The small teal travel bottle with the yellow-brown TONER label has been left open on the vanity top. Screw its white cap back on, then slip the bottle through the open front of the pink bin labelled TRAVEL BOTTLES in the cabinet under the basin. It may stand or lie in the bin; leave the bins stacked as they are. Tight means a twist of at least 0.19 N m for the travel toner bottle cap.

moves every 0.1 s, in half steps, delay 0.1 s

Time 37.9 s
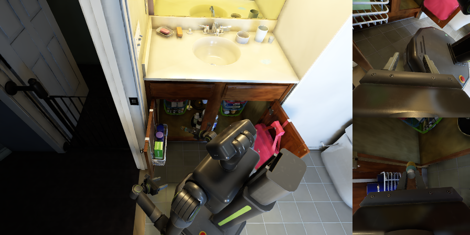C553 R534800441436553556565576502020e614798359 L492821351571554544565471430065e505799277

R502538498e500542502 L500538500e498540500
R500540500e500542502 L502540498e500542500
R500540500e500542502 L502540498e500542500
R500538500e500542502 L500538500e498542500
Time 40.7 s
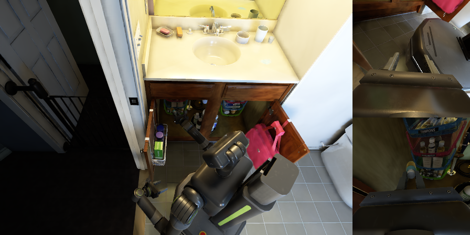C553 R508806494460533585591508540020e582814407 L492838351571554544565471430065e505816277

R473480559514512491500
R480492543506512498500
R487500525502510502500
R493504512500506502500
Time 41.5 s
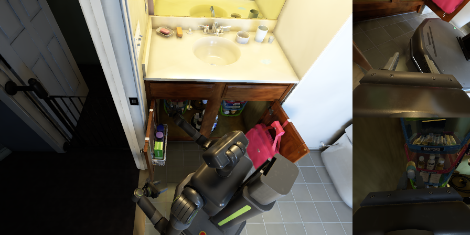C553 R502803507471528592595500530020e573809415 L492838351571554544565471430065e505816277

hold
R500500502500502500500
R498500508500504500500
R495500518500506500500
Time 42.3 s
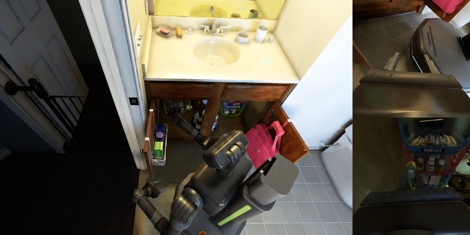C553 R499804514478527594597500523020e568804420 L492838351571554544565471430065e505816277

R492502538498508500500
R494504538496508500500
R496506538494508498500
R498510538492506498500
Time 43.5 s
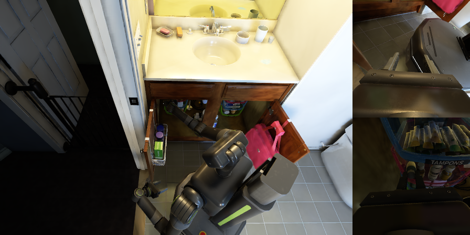C553 R496811534489548587599499513020e557786438 L492838351571554544565471430065e505816276

R498514504
R500510502500500500500
R500504500
hold
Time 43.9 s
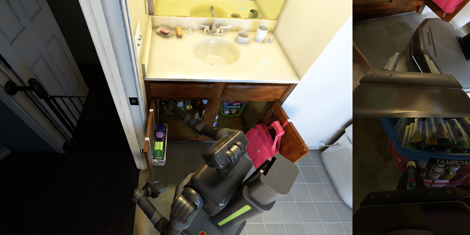C553 R496814535489550586599498514020e556785439 L492838351571554544565471430065e505816276

hold
hold
hold
hold
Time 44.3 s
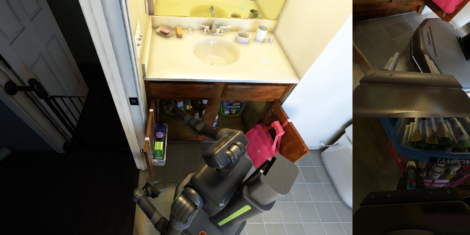C553 R496814535489550586599498514020e556785439 L492838351571554544565471430065e505816276

R500498498
hold
hold
hold
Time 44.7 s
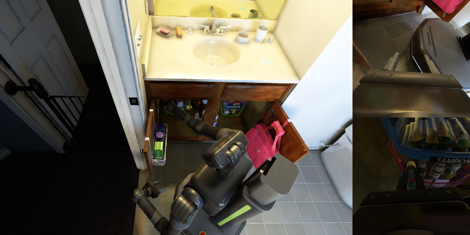C553 R496814535489550586599498514020e556785438 L492838351571554544565471430065e505816276

R500496500500500500510
R500496500500500500506
hold
hold
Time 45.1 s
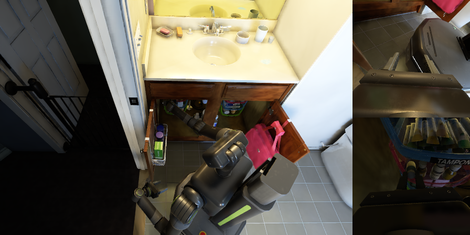C553 R495814535489550586599498514020e556785439 L492838351571554544565471430065e505816276

hold
hold
R502496494
R503492488
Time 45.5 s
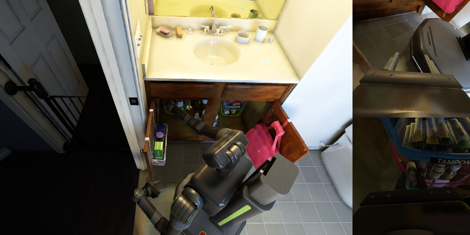C553 R496814535489550586599498514026e556785438 L492838351571554544565471430065e505816276

R503490482
R503488482
R503490486
hold
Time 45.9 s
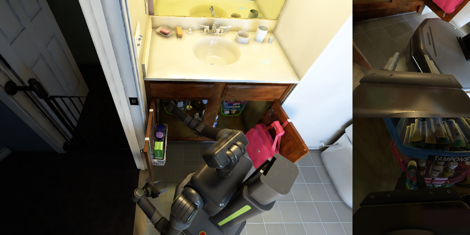C553 R496812532489550586599498514026e558788436 L492838351571554544565471430065e505816276

R502498498
hold
hold
R502496500500500500473
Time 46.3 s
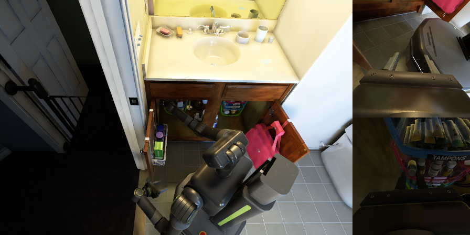C553 R496812531489550586599498514026e558788436 L492838351571554544565471430065e505816276

hold
hold
R500498498
hold
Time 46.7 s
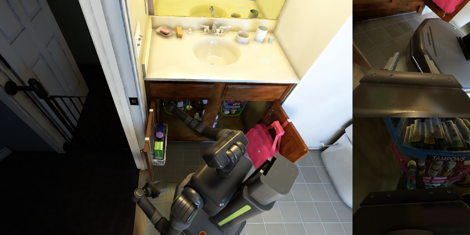C553 R496812531489550586599498514006e558788436 L492838351571554544565471430065e505816277

hold
R502500502
R502502504
R502502508500500502500
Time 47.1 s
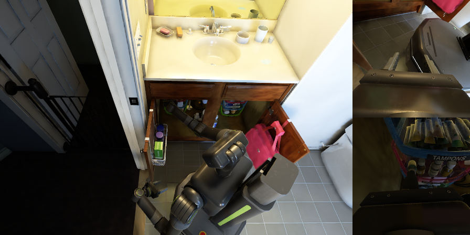C553 R496812532489550586599498514000e558788437 L492838351571554544565471430065e505816276

R503504512498498502500
R501504516
R499504516498498500500
R497506516498496500500
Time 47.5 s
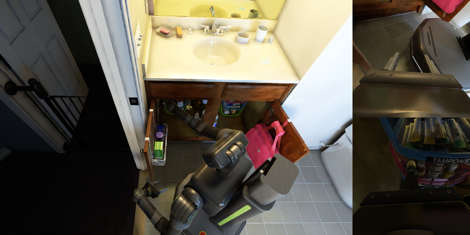C553 R496813535488551585599499515000e557786439 L492838351571554544565471430065e505816276

R499506518
R499506518498498500500
R497506516496498500500
R497504512
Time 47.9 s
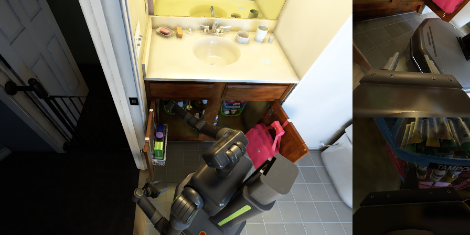C553 R496815539486552584599499517000e555781442 L492838351571554544565471430065e505816276

R498502508
R500502504500498500500
hold
hold
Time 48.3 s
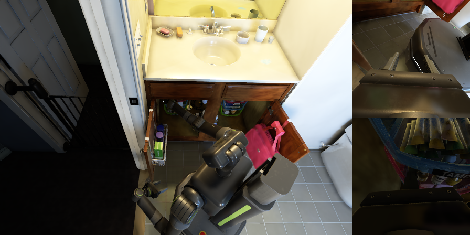C553 R495816541485553584598500518000e554779443 L492838351571554544565471430065e505816276

hold
R504494494
R505488488
R505482478
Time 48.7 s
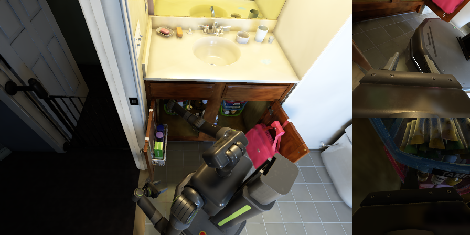C553 R496816540485553583598499518000e556781442 L492838351571554544565471430065e505816276

R507478468
R508474462
R510470457500498500540
R514468447500496502540
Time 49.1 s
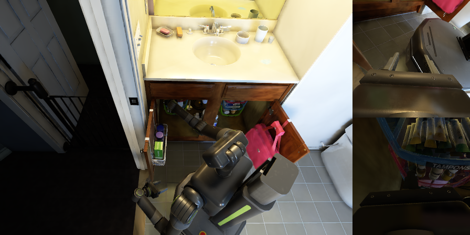C553 R497811533485553583598500518000e560789438 L492838351571554544565471430065e505816276

R517466437500492502540
R519464429500490500540
R521462425500490500540
R523464425500490500540
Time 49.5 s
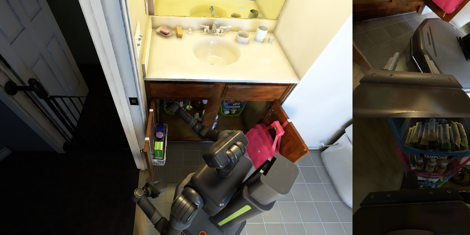C553 R500804518479553582597500525012e568799430 L492838351571554544565471430065e505816277

R523466431500490500540
R516474449500492500531
R509484468
R505492486500498500500
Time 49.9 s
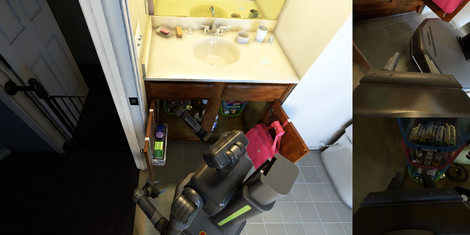C553 R504797505474553581595500531064e572804425 L492838351571554544565471430065e505816277

hold
R502498500
hold
hold
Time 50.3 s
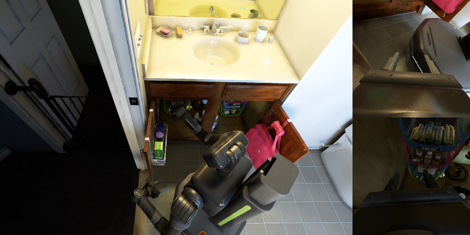C553 R505797504473553580595500531064e572804425 L492838351571554544565471430065e505816277

hold
hold
hold
hold
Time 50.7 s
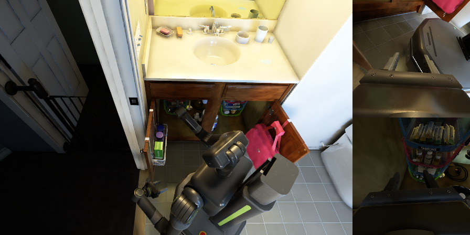C553 R505797504473553580595500531064e572804425 L492838351571554544565471430065e505816277

hold
hold
hold
hold
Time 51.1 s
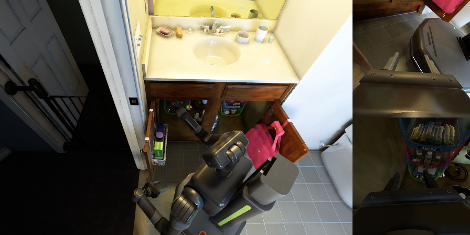C553 R505797504473553580595500531064e572804425 L492838351571554544565471430065e505816277

done
